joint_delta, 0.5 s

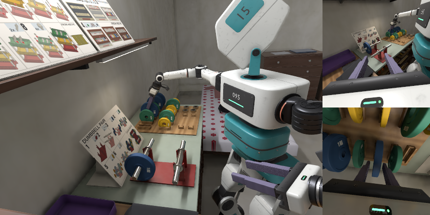R joints 93 98 -96 80 83 -62 15, 402 -722 127, 37 -23 -90, 52 85 0, 48. L joints 80 116 -86 123 -16 60 -88, 325 285 285, 36 -88 -30, -93 -38 0, 64. Torso joints 353. Base. Camera 638 640 695, -22 -89 -40, -96 28 -10

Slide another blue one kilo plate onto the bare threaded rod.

R500500500500500499500462 B500500500
